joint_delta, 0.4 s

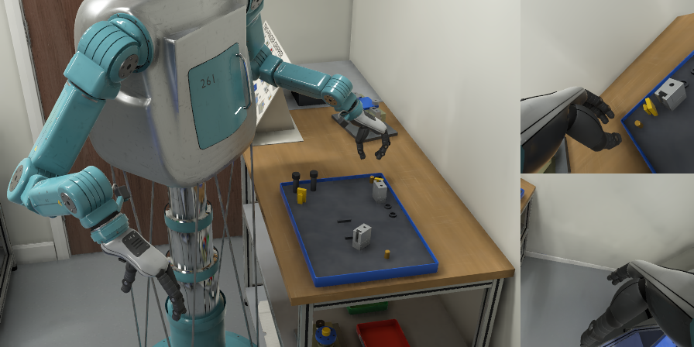R joints -22 29 46 124 53 -83 -15, 287 -482 1093, 0 0 -100, 100 0 0, 96, tips 15 -12 123, 21 106 124, 4 106 125. L joints -21 31 4 112 2 -65 52, 327 428 943, 0 1 -100, -79 -62 0, 28, tips 15 -25 125, 24 -68 125, 6 -69 125. Torso joints 514. Base. Camera 910 -1150 1888, -44 73 -52, 86 51 -1

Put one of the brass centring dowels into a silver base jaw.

R500500500499501501499500 L543471453464470510496500t500500500i500500500m500500500
